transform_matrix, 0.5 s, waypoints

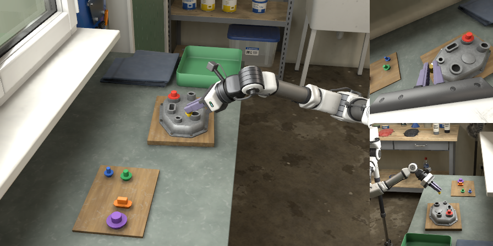R 802 -65 135, 81 5 -59, 6 -100 -1, 10. Base. Camera 327 957 821, 36 -75 -55, -90 -44 1
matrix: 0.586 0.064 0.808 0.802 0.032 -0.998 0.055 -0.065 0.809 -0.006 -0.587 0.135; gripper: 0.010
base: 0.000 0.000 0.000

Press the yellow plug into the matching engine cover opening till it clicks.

matrix: 0.586 0.032 0.810 0.802 0.016 -0.999 0.027 -0.091 0.810 -0.003 -0.586 0.124; gripper: 0.000
